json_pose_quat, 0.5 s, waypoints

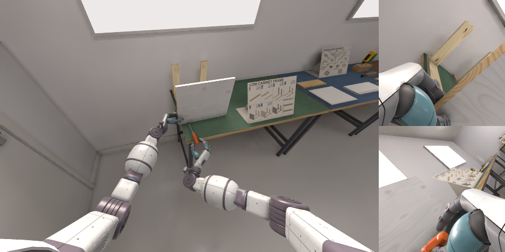R 676 -28 812, 95 32 -1, 31 -91 28, 31, tips 22 34 154, 33 84 155, 9 85 154. L 861 96 861, 44 -87 -24, -89 -45 0, 12, tips 22 -42 153, 34 -74 155, 10 -75 154. Base. Head 2 46. Camera 127 3 1536, 69 3 -72, 4 -100 0
{"right": {"position": [0.676, -0.028, 0.812], "rotation": [0.018, -0.678, -0.213, -0.703], "gripper": 0.031, "thumb": [0.022, 0.034, 0.154], "index": [0.033, 0.084, 0.155], "middle": [0.009, 0.085, 0.154]}, "left": {"position": [0.861, 0.096, 0.861], "rotation": [0.322, 0.670, -0.413, 0.526], "gripper": 0.012, "thumb": [0.022, -0.042, 0.153], "index": [0.034, -0.074, 0.155], "middle": [0.010, -0.075, 0.154]}, "base": [0.000, 0.000, 0.000], "head": [0.036, 0.802]}

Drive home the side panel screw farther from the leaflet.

{"right": {"position": [0.676, -0.029, 0.812], "gripper": 0.014, "thumb": [0.022, 0.042, 0.154], "index": [0.033, 0.075, 0.155], "middle": [0.009, 0.076, 0.154]}, "left": {"position": [0.860, 0.095, 0.861], "rotation": [0.324, 0.669, -0.414, 0.525], "gripper": 0.000, "thumb": [0.026, -0.067, 0.143], "index": [0.031, -0.058, 0.148], "middle": [0.008, -0.061, 0.148]}}
